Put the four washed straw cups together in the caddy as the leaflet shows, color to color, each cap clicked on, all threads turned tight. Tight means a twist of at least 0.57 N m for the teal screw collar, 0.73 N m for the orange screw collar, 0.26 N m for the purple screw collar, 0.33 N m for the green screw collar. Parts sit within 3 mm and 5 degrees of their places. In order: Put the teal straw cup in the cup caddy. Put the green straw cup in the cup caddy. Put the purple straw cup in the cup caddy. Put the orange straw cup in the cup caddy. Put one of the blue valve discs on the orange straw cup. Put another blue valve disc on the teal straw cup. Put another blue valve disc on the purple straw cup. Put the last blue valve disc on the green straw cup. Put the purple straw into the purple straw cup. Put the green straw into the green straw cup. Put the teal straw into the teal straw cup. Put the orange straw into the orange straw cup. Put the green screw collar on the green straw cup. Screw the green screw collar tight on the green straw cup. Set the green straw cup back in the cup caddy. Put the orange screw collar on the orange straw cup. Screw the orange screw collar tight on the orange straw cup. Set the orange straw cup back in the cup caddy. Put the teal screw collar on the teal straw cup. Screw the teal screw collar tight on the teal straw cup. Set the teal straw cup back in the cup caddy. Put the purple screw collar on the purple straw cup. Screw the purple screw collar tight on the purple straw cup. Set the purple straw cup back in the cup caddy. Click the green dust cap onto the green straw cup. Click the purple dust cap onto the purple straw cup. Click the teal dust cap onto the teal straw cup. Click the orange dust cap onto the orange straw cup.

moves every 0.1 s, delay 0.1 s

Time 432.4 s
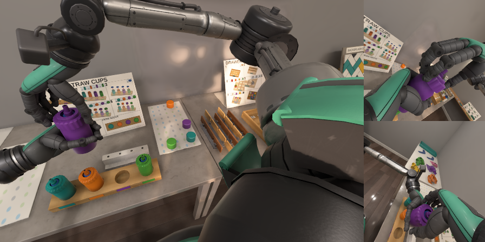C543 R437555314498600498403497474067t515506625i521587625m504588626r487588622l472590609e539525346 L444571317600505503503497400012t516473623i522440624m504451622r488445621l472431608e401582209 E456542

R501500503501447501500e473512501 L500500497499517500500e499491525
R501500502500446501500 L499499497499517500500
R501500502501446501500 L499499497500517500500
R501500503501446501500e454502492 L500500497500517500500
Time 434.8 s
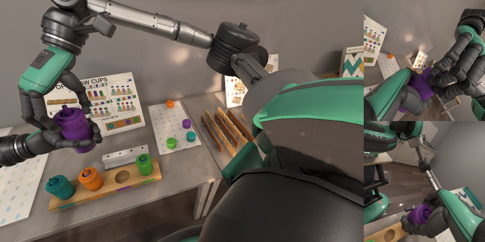C543 R438555315498600498434497425052t515513625i521579625m504581626r488575622l472576609e534528346 L444570315599505484484497401012t515473623i522440624m504451622r487446621l472431608e401581214 E456542

R498500497499553499500 L499500502501483500500
R498500497499552499500 L499500502501484500500
R497500498499551499500 L499499502500484501500
R497499499499551499500t502505500 L499499503500484501500
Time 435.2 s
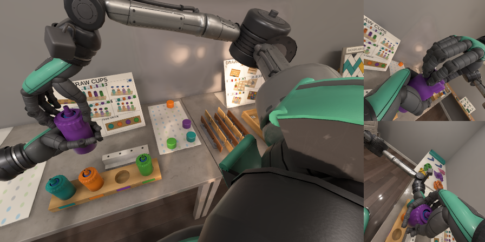C543 R437555314497600497400497494052t514513625i521579625m504581626r487575622l472576609e540521345 L444571317599506508509498400012t515474623i522440624m504451622r487446620l472431608e400582204 E456542

R497500500499550498500t501503500m500498500r500499500e478475494 L499499503500484500500
R497500500500544498500t500501500m500499500r500499500 L498499502500486499500
R497500500501534499500t500499500i500501500m500501500r500500499l500501500 L498499502500490500500
R499500500501518499500t500497500i500502500m500501500r500501500l500502500 L499500501500495500500
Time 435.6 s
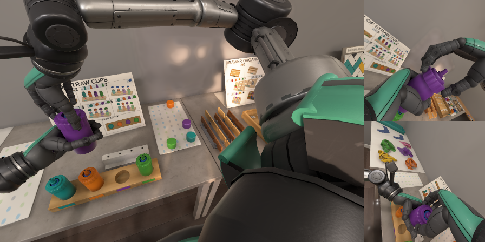C543 R435555314497600498418499558052t515513625i521578625m504582626r487577622l472576609e531512343 L444571319595506530530498405012t515474623i522440624m504451622r487446620l472431608e399581198 E456542

R501500501501502499500t500497500i500503500m500501500r500501500l500503500 L499500501500500500500
R502500501500484499500t500496500i500504500m500502500r500501500l500503500 L500501500499505500500
R503500501500469500500t500494500i500507500m500505499r501507499l500509500 L501500499499510500500
R503500500501458501500m500505499r501509499l501508500e526516505 L502499499500514500500
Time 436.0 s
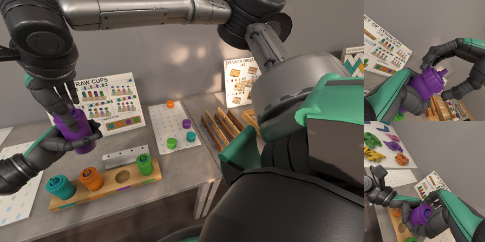C543 R435555314497600498414499551059t515510625i521582625m504585626r487579622l472580609e535515344 L443571319596506528528498404012t515474623i522440624m504451622r487446620l472431608e400582200 E456542

R504500501501451501500t500497500m500502500r500509499 L502499498500515500500
R503500501501449501500r500504500 L500500497499516499500
R502500502501449502500m500499500r500501500l500502500 L500500497499516499500
R502500503501448502500 L500499497500516500500
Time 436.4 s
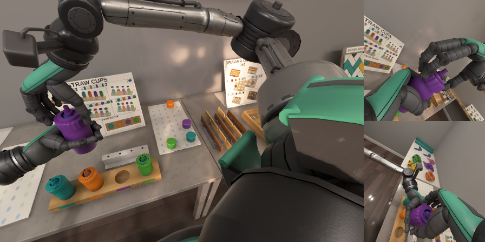C543 R437555314498600498400498491067t514506625i521587625m504588626r488589621l473587609e540521345 L444571317600506508508497400012t515474623i522440624m504451622r487446620l472431608e401582206 E456542

R502500503501447501500l499502500 L500499497500517500500i499511497m501503498l500501500
R501500502500446501500e466511500 L500500497499517500500e499490526
R501500502500446501500 L500500497499517500500
R500500502501446501500 L499499497500517500500
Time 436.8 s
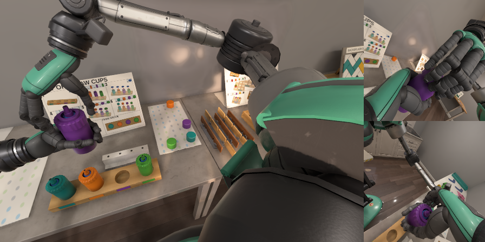C543 R438555315498600498445497417067t514506625i521587625m504588625r488588621l472589609e527529346 L444571314598505480480496402012t515473623i521440624m504452622r487446620l472431609e402579219 E456542

R500500502501448501500t501501500i500498500m500497500r500497500l500499500e452500490 L499499497500516500500
R500501502501454501500t501507500i500496500m500495500r500495500l500497500 L499499497500514500500
R500500501501463500500t500509500i500495500m500495500r500495500l500498500 L500499497500511500500
R500500500501479499500t500503500i500495500m500495500r500495500l499501499 L501500498500506501500
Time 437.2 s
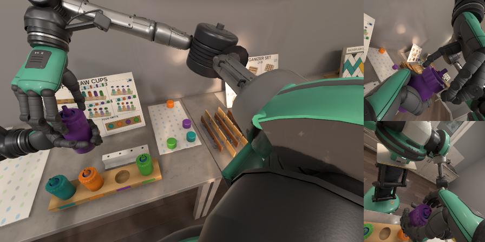C543 R438555316497600497507497400063t515507625i521585625m504585626r488586621l473585610e513529343 L443570313592504460460497408012t515473623i521440624m505452622r487446620l472431609e404576227 E456542

Rt500503500i500495500m500496500r500496500l499503498 L500499499500502501500
R501499500501499500500t500505500i500498500m500498500r500495500l499499498 L501499500
Rt501519497i500492499m500495499l499497498
Rt502530493i500486498m501492498
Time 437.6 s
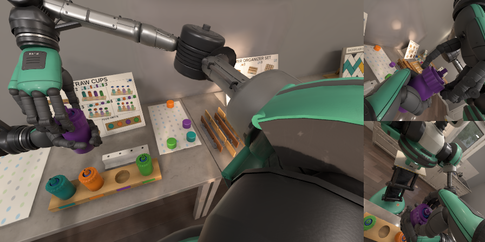C543 R438555316498600497526497403054t515512625i521581626m504582626r488580621l473583611e508529341 L443570312589505455455496411012t515473623i521440624m505452622r487446620l472431609e404574230 E456542

Rt501525495i500487498
Rt500520496m501491498r500497500l500498500
R500500499500502500500t499514498i499490499m500492499r500496500l500497500
R500500499500514500500t499510498i499493499m500494499 L500500501500496500500
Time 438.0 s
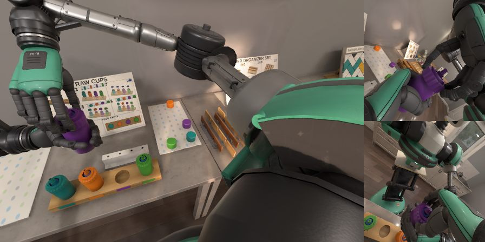C543 R438555317498600497525498403050t516515624i521580625m504582625r488577621l472579609e508529341 L443570312589505455456496410012t515474623i521440624m505452622r487446620l472431609e404574230 E456542

R501499498500529499500t499507499i500495500e527499510 L501500502500491500500
R502499497500542499500t500506500i500496500m500496500 L502500502500487500500
R501499497499550499500t501506500i500497500 L502500502500484500500m500502500r501505498l501502500
R500499497499553499500t501506500i499498500e548496508 L501499502500483500500e497507484
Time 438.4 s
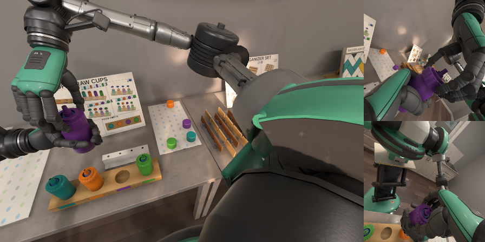C543 R438555316498600498477498403052t514513625i521579625m504581625r488575621l472577609e523529345 L444570314595505469469497405012t515473623i521440624m505452622r487446620l472431609e403578221 E456542

R500499497499554499500i499499500 L500499502500483501500e494506472
R499499497499553500500t501505500e539486500 L500499502500483501500
R498502497499553499500m501497500 L500502502500483500500
R497499497499552499500 L499498502500483500500
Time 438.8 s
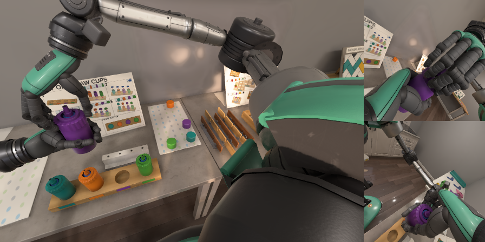C543 R437555315498600498414497449052t515513625i521579625m504581626r488575621l472577609e539524346 L444570316600506494494497400013t515474623i521440624m504451623r488446620l472431609e400581210 E456542

R497499497499550499500 L499498502500484500500
R498500498499549499500 L499500503500484500500
R497500500500550499500r500499500 L499500503500484501500e498496481
R497500501500547499500t501501500m500499500r500498500 L498499502501486501500
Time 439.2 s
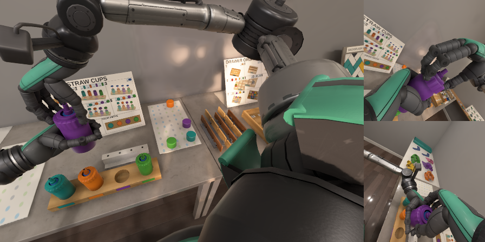C543 R436555314497600497401498513051t515513625i521578625m505581626r488577622l472577609e540518344 L444570318599506515515497401013t515473623i521440624m504451623r488446620l472431609e400582203 E456542

R497500501500540499500t500499500i500501500m499500500r500499500 L498499501501488500500
R499501501500526498500t499498500i500502500m500501500r500499500l500501500 L498501501500492499500
R500500501501511499500t499497500i500503500m500501500r500500499l500502500 L499500501500496500500t502474493m500503498r501503499
R501500501501494500500t500496500i500503500m500502500r500501500l500503500 L500500501499501500500
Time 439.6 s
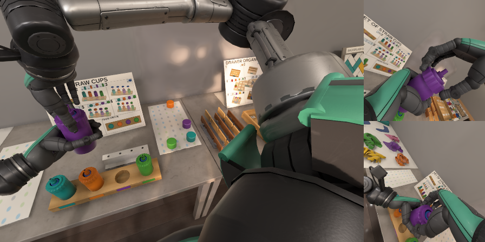C543 R435555314497600498423499564053t515513625i521579625m505583626r488578622l472577609e531511342 L444570319595506532532499405013t515474623i521440624m504451623r488446620l472431609e399581198 E456542

R503500500501478500500t500495500i500504500m500504500r500502500l500505500e517506503 L501500500499505500500
R504500500501465500500t500495500i500506500m499506499r500509500l500511500 L501500499500509500500
R504500500501456500500m499504499r500510499l501508500 L501500498500511500500
R502500501501457501500t501498500m500501500r500507500l501504500 L501499498500510500500
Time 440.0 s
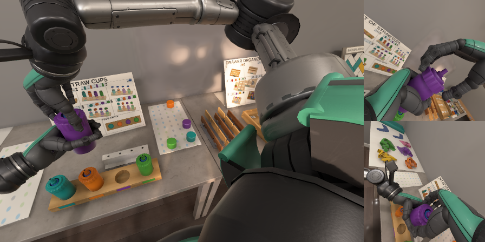C543 R436556314498600498405498532065t514507625i521585625m504588626r488584622l472587609e539516344 L443571318597506524524498403012t515473623i521440624m504452622r488446620l472431609e400582201 E456542

R501499501500464502500m500499500r500502500l501501500 L501499499500509500500
R501499501500477501500l500501500 L499499499500506500500
Rl500501500
Rl500501500 L500500499
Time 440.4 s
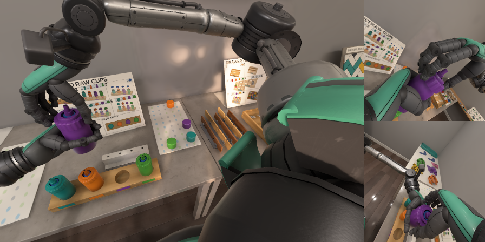C543 R437555314497600498401497487066t515506625i521587625m504588625r487588622l473589609e541521345 L444570317599506513513498401012t515473623i521440624m504452622r488446620l472431609e401582203 E456542

R500500499500500500500
hold
hold
R501501504499500503500
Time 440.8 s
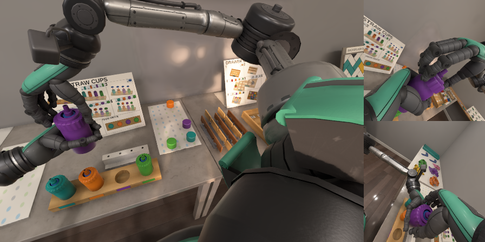C543 R437556314497600498401497487066t515506625i521587625m504588625r487588622l473590609e541521345 L444570318599506513513498401012t515473623i521440624m504452622r488446620l472431609e401582204 E456542

R502502507498500506500i500498500m500497500r500497500l500498500
R502502505t500502500i500495500m500495500r500495500l500496500
Rm500495500r500495500l500496500
Rt500503500i500495500m500495500r500495500l500495500
